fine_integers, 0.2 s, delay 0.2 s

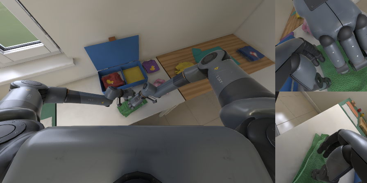R 354 16 51, 10 7 -99, -53 85 1, 40, tips 17 19 123, 26 75 125, 6 75 124, -15 76 121. L 418 63 50, -1 -4 -100, -53 85 -3, 40, tips 17 -19 124, 26 -75 125, 6 -75 125, -15 -75 121. Base. Head 0 63. Camera 113 0 775, 45 0 -89, 0 -100 0
35396,1623,5087,-8391,29046,600,4013,1687,1854,12341,2610,7506,12456,560,7527,12439,-1513,7550,12150,41804,6261,4999,8573,-29983,547,4004,1699,-1862,12356,2609,-7500,12464,560,-7532,12455,-1510,-7515,12117,0,0,0,-17,10989

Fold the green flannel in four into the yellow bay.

35292,1518,2997,-8409,29166,796,4025,1695,1828,12343,2573,7516,12452,560,7534,12435,-1478,7560,12145,41627,6209,2954,8567,-29985,557,4014,1706,-1837,12357,2572,-7509,12461,560,-7538,12451,-1475,-7524,12113,-1,0,0,-23,10987
